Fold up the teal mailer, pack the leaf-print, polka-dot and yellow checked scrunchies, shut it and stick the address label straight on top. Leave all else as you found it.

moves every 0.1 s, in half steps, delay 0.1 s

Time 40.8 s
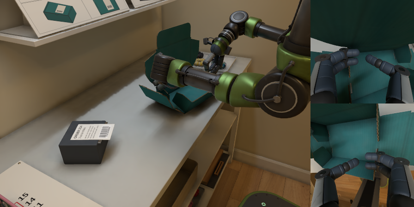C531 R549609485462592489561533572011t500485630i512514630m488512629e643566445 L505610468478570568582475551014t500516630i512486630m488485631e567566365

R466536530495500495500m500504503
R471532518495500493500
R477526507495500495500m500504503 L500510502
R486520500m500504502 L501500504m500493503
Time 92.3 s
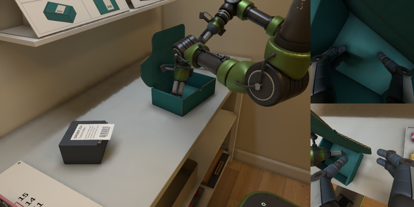C531 R540588508437578501521515597067t500457642i512542644m488541643e633564458 L516625466482598501518503598072t500545645i512456647m488455647e564565373

Lm500514500
Lt500499501
hold
R500502500t500504494i500496494m500496494
R508508501498504498500t500512487i500488487m500488487 Lt500499500
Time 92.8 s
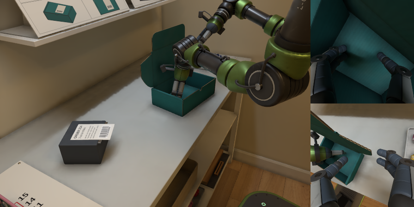C531 R540588508437578500519516597067t500457642i512542643m488541643e631563460 L516625466482598501518502598072t500545646i512456647m488455647e565565373

R518514502497510496500t500512488i500488488m500488488
R523522497493516493500t500511492i500489492m500489493
R522528489491518491500t500510497i500491497m500491498 Lt500499500
R511532477491520489500t500512499i500488499m500488499
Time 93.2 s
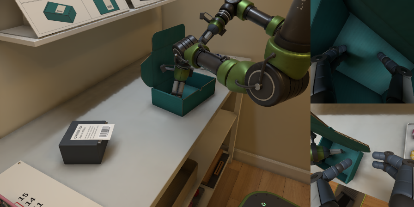C531 R542590508439579501524518595040t500471630i512528631m488528631e633564459 L516625466482598501518503598072t500545645i512456647m488456646e564565373

R502532470491520489500t500512500i500488500m500488500
R492530467491518489500t500505498i500496499m500496499
R487528464491516491500t500502500i500498500m500498500 Lt500500501
R482526465493516491500t500504498i500497499m500497499
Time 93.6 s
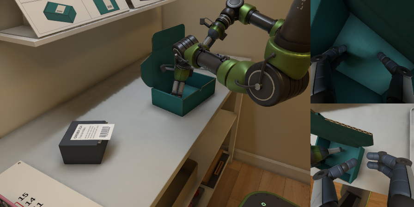C531 R543595504444583503535520592019t500482629i512518630m488517630e635565455 L516625466482598501518503598072t500545645i512456647m488456646e564565373

R480526465493516491500t500511495i500491497m500491497
R478526465493516491500t500501500i500499500m500499500
R476524467493514493500t500507497i500494498m500494498
R476524467493514493500t500496504i500502502m500502502
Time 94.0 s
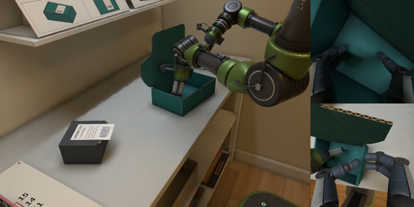C531 R540599499448586504543522588009t500487627i512513629m488513629e636565452 L516625466482598501518502598072t500545646i512456647m488456646e565565373

R476524469493514493500
R478524469493514493500t500496503 Lm500513500
R479522473493512493500t500498501
R483522476495510493500
